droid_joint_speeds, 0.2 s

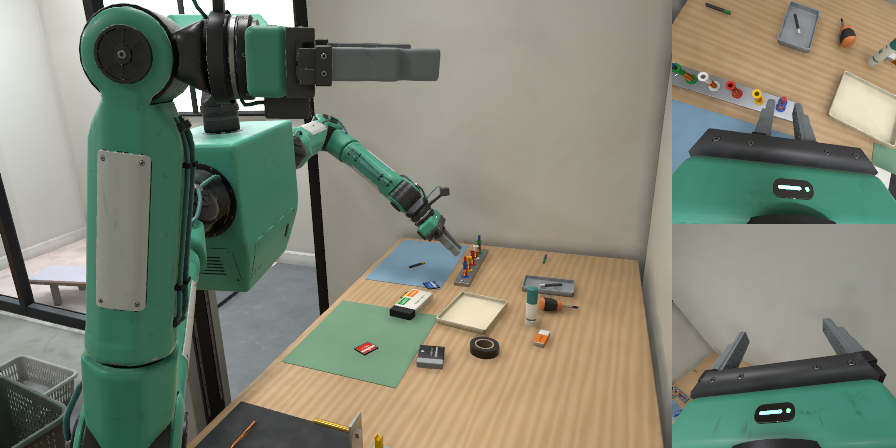R joints 43 61 31 112 -100 83 5, 484 -532 634, 96 27 -7, 27 -96 -5, 110. L joints 48 92 -77 125 31 -34 62, 502 458 96, 69 -4 -73, -6 -100 0, 27. Torso joints 651. Base. Camera 532 -966 641, -24 92 -31, 97 24 -6

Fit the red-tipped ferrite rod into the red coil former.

[0.00, 0.00, 0.00, 0.00, 0.00, 0.00, 0.00, 0.00, -0.03, -0.09, -0.02, -0.12, -0.07, 0.07, 0.05, 0.76, 0.000, 0.000, 0.000, 0.00]
